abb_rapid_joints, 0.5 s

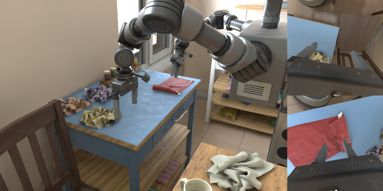R joints 98 42 -108 99 -52 19 -26, 541 -202 838, -1 47 -88, 4 88 47, 50. L joints -40 134 27 112 -57 22 144, 468 426 922, 0 0 -100, 0 100 0, 110. Torso joints 629. Base. Camera -41 1144 1385, 46 -78 -43, -86 -51 -1
T_ROB_R: MoveAbsJ [97.7,42.3,-108.0,99.2,-52.2,18.8,-26.4], vmax, fine, tool0;
T_ROB_R: g_MoveTo 49.8;
T_ROB_L: MoveAbsJ [-39.8,134.4,26.5,111.7,-57.0,22.2,143.7], vmax, fine, tool0;
T_ROB_L: g_MoveTo 110.0;
Set_torso [629.0];
Set_base [0.0,0.0,0.0];

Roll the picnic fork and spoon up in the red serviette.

T_ROB_R: MoveAbsJ [99.8,41.1,-108.3,100.7,-55.1,17.8,-24.7], vmax, fine, tool0;
T_ROB_L: MoveAbsJ [-39.8,134.3,26.5,111.8,-57.0,22.2,143.7], vmax, fine, tool0;
